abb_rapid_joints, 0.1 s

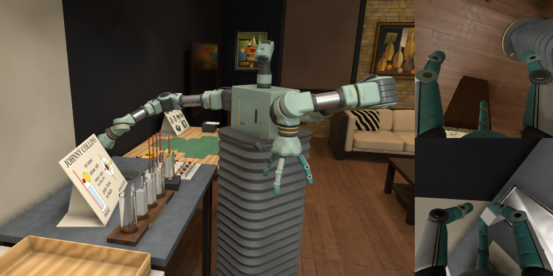R joints 82 57 -104 66 -148 55 62, 652 -609 120, 53 -47 -71, -53 46 -71, 35, tips 0 -31 147, 21 11 150, -19 10 149. L joints 1 110 0 124 -102 96 -87, 320 438 272, 0 0 -100, 0 -100 0, 142, tips 0 82 147, 71 -41 147, -71 -41 147. Torso joints 439. Base. Camera 1048 1115 670, -52 -81 -26, -84 54 1
T_ROB_R: MoveAbsJ [82.0,56.9,-104.2,65.7,-147.5,55.1,61.7], vmax, fine, tool0;
T_ROB_R: g_MoveTo 35.0;
T_ROB_R: Set_thumb [0.0,-31.2,146.9];
T_ROB_R: Set_index [21.1,10.8,149.8];
T_ROB_R: Set_middle [-19.4,9.7,149.4];
T_ROB_L: MoveAbsJ [1.4,109.6,0.0,123.8,-101.9,96.2,-87.0], vmax, fine, tool0;
T_ROB_L: g_MoveTo 142.1;
T_ROB_L: Set_thumb [0.0,82.0,146.6];
T_ROB_L: Set_index [71.1,-41.0,146.5];
T_ROB_L: Set_middle [-71.1,-41.1,146.5];
Set_torso [439.0];
Set_base [0.0,0.0,0.0];

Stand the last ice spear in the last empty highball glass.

T_ROB_R: MoveAbsJ [87.7,62.9,-104.1,74.5,-145.6,57.6,54.8], vmax, fine, tool0;
T_ROB_R: g_MoveTo 20.2;
T_ROB_R: Set_thumb [0.0,-31.1,146.4];
T_ROB_R: Set_index [15.3,9.1,147.9];
T_ROB_R: Set_middle [-13.8,8.7,147.9];
T_ROB_L: MoveAbsJ [1.7,109.6,-0.2,123.9,-102.0,96.3,-87.0], vmax, fine, tool0;
